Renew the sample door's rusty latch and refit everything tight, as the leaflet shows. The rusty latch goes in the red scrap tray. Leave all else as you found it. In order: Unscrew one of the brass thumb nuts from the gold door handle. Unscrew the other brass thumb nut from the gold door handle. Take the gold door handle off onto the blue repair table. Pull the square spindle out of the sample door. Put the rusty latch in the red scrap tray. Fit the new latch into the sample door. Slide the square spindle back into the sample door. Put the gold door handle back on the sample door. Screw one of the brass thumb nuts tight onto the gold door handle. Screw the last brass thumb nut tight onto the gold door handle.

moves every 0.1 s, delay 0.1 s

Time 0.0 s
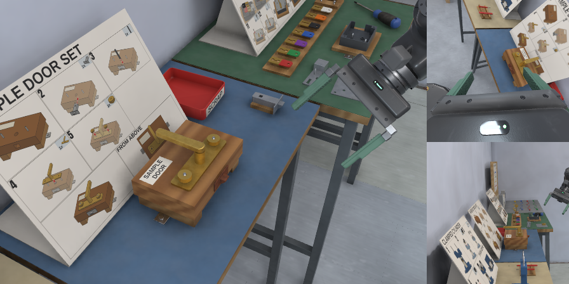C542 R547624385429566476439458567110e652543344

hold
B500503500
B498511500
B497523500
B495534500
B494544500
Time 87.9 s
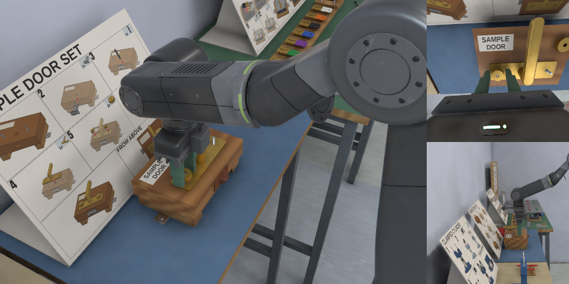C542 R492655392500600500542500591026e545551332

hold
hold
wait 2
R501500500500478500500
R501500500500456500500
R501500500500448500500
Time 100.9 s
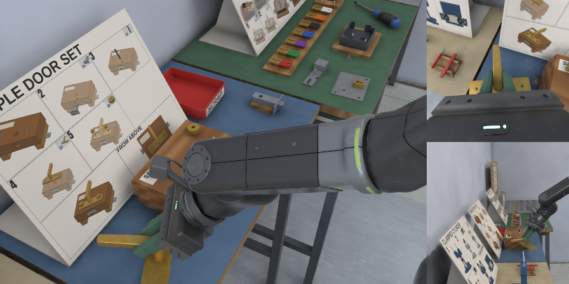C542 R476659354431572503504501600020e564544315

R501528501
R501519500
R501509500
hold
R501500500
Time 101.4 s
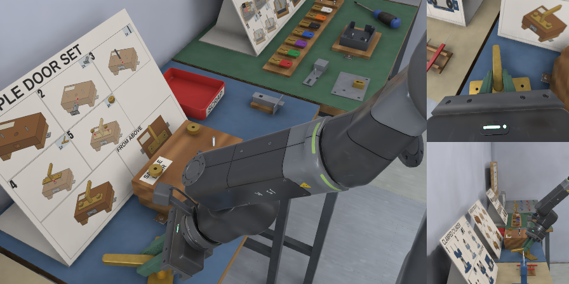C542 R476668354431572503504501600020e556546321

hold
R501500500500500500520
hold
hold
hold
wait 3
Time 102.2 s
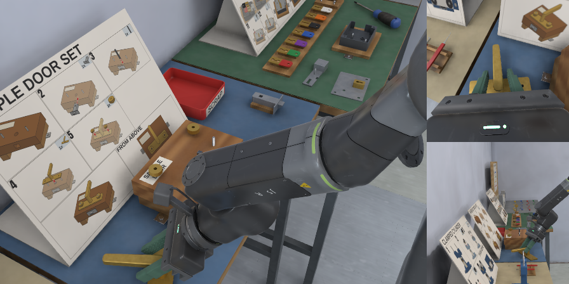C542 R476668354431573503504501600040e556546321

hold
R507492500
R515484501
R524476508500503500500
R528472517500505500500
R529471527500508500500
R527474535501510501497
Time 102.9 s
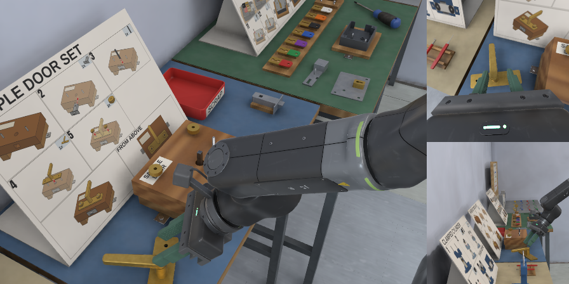C542 R487657360431572506509501600040e571543312

R524478541501512501500
R523483545501513501500
R521488548500513501497
R518493550500513501493
R516496549501513500500
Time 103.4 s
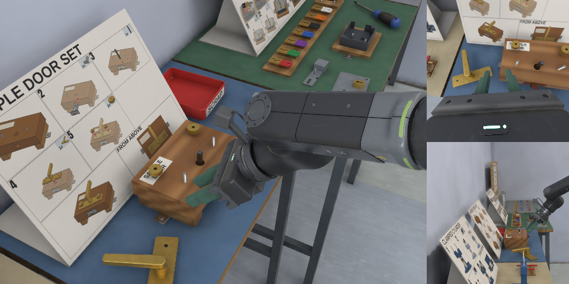C542 R499648382433571521530501595030e574543311

R515497545501512500500
R512497535501509501500
R508498524501506501500
R504499512
R501499504500502500500
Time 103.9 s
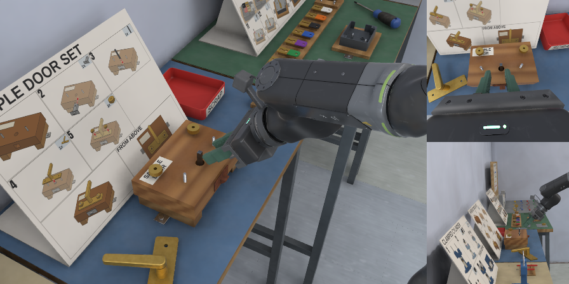C542 R505646401436570532545500589030e571543317

hold
hold
R496505502501500500497
R491511505501500499495
R487515507
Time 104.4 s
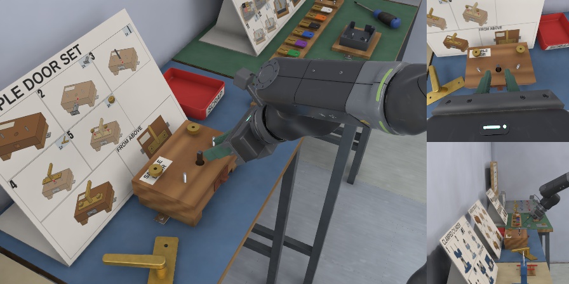C542 R503648402437570533546500589030e569544320

R486516507
R487514506
R490511505
R495505503
hold
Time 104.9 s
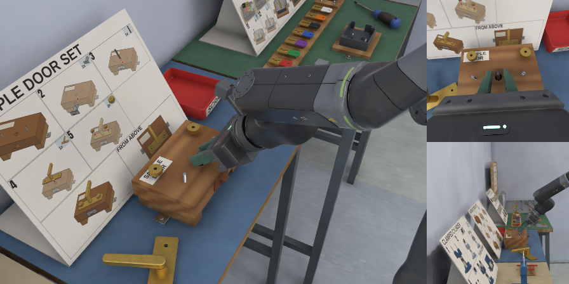C542 R497655405437570533546499589025e563546328

hold
R501500499500500500475
hold
hold
hold
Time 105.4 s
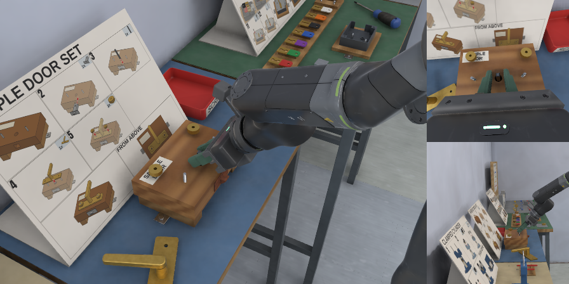C542 R497655405437570533546499589025e563546328

hold
hold
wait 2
R500491500
R500483500
R500479499
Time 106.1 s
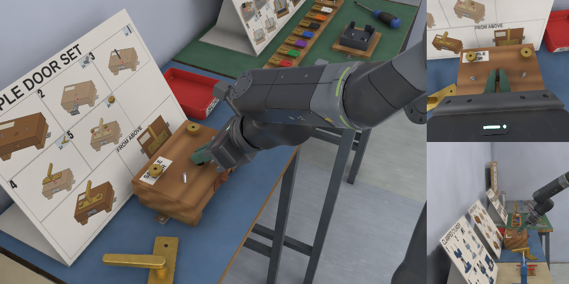C542 R497653406437571533546499589007e564545325

R500479500
R496480502
R491484504
R485491508
R481498510
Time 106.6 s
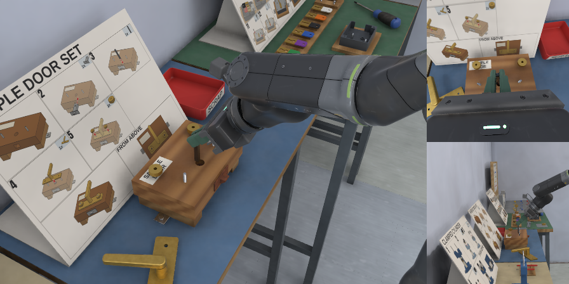C542 R494643407437570533546499589007e565545322

R486505507
R494507503
hold
hold
hold
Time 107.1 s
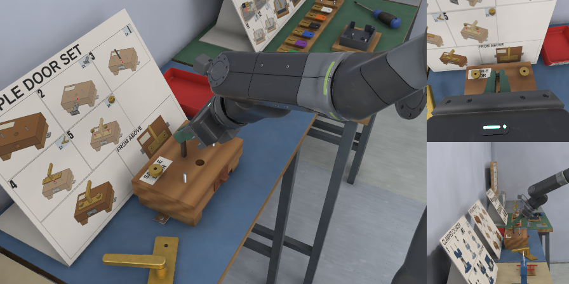C542 R489645409437570533546499589007e562546326

R501500499500500500517
hold
hold
hold
hold
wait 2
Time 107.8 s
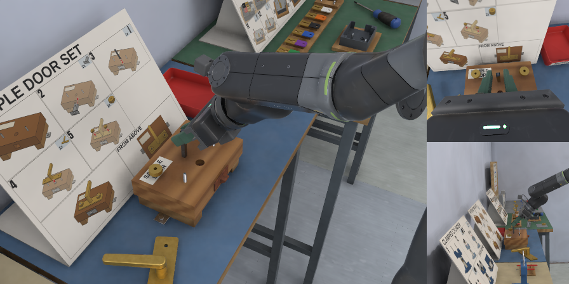C542 R489645409437570533546499589024e562546326

hold
R506494497
R512489494
R522488488
R529491485
R534499482
R536508481500500500503
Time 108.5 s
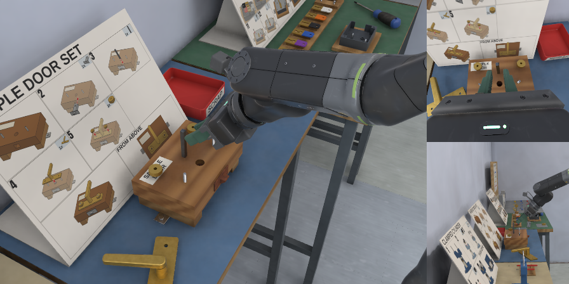C542 R501642403437570534546499589024e571543316

R535518481499500499500
R531524484499500499508
R522529489499500498500
R514530493499500498510
R507525496499499498500
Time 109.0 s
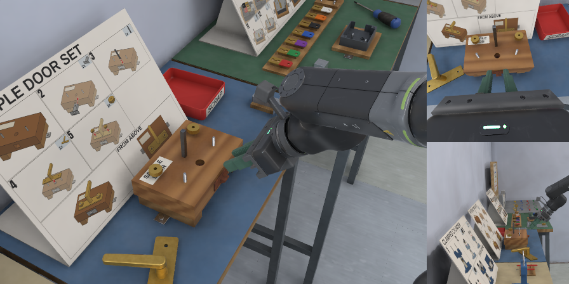C542 R515653396438572533547499589024e573543316

R503518498499500498500
R501510499
hold
hold
hold
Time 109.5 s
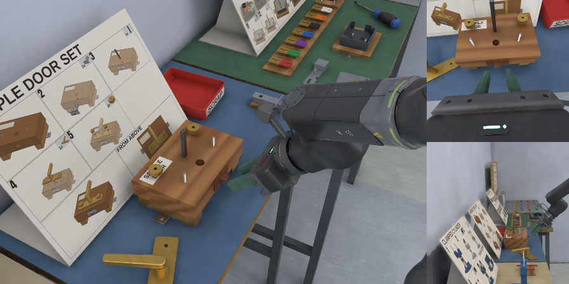C542 R516659395440573532546499589034e571544320

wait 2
R497503502
R494506503500499500497
R493509504
R493509504
R493508504
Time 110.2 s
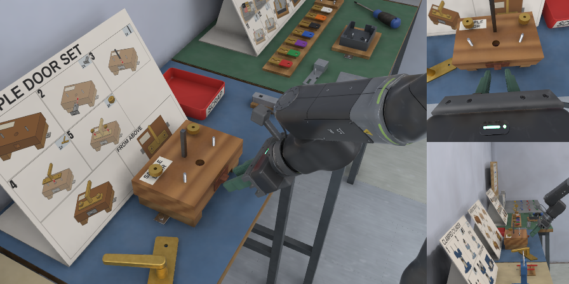C542 R513663397440573532546499589031e568545325

R494507503
R497504502
hold
hold
R500499499500500500469
hold
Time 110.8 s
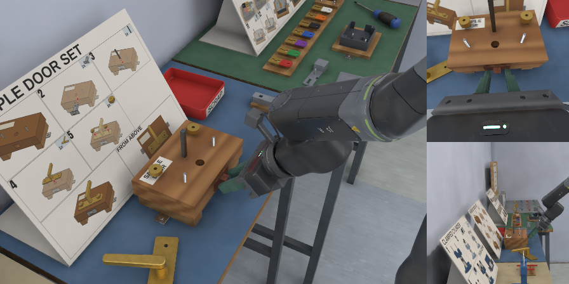C542 R511665398439573532546499589031e566545328

hold
hold
hold
hold
hold
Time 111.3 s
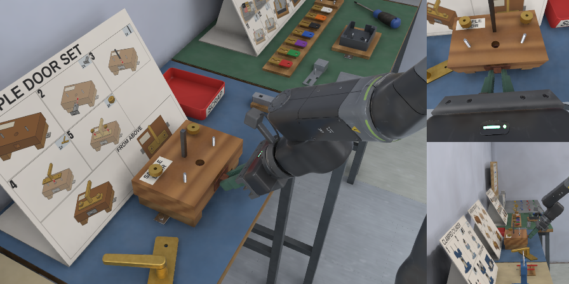C542 R511665398440573531546499589015e566545327

hold
R508500496
R517500491
R523500488
R524500488
R524500487
R524499489
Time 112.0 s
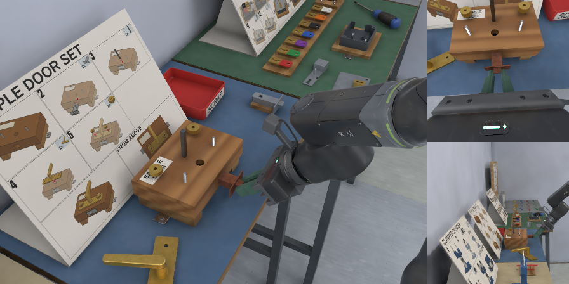C542 R521665393439573531546500589015e571544322

R524498498
R523497510
R522496525
R522494538
R522494544
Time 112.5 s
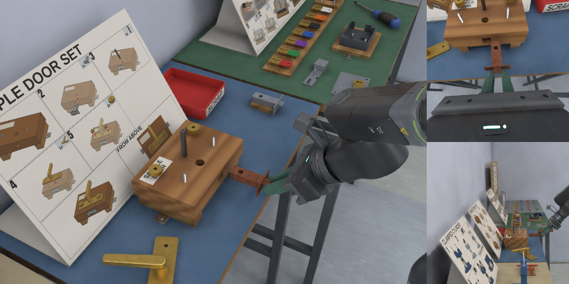C542 R535663401439573531545500589015e573545326

R521493544
R520493544
R518493545
R511494546
R501495546500500500500
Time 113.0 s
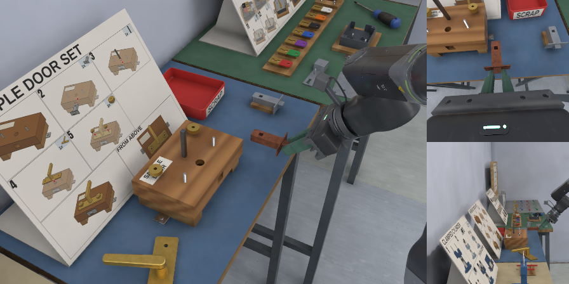C542 R544660423439573531545500589015e575549342

R487496544500500499500
R476497540
R467498535500499499500
R463499531500499499500
R461500530500499499500
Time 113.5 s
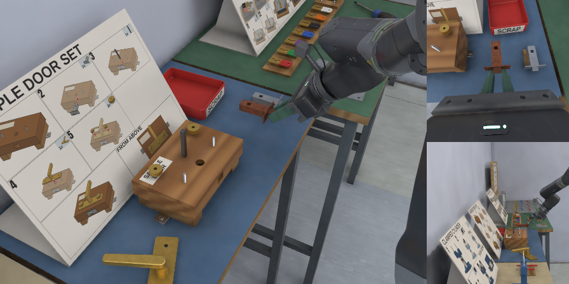C542 R533659445441575529544500590015e568555356

R461500529500499499500
R461500529500499499500
R461499529500499499500
R461499529
R462500529500499500500
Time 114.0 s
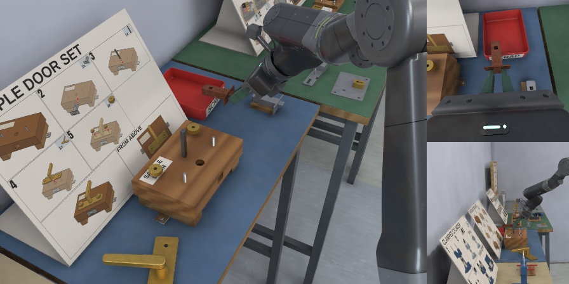C542 R510659463442577527542500591015e557564368

R464500527500499499500
R468500525501499499500
R475499518501499500500
R483499512
R492498506500500500500
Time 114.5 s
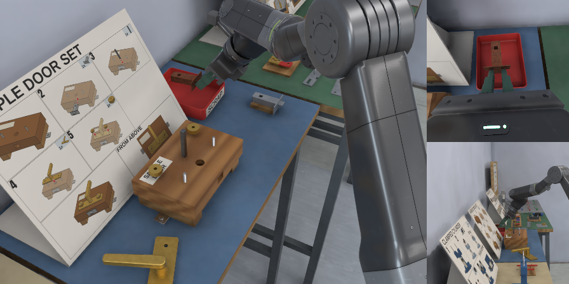C542 R495660474443578526541500591015e548573377

hold
hold
hold
R500508500
R498517502
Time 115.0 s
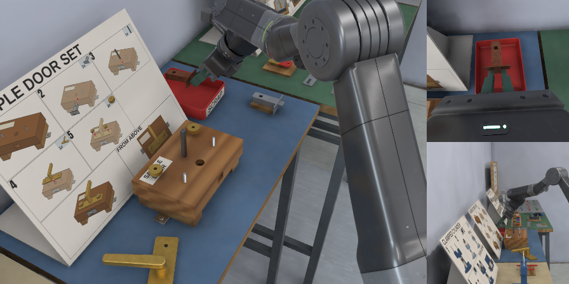C542 R494661475443578526541500591015e547574378

R497522502
R496521502
R498519500
R499514500
R500506499
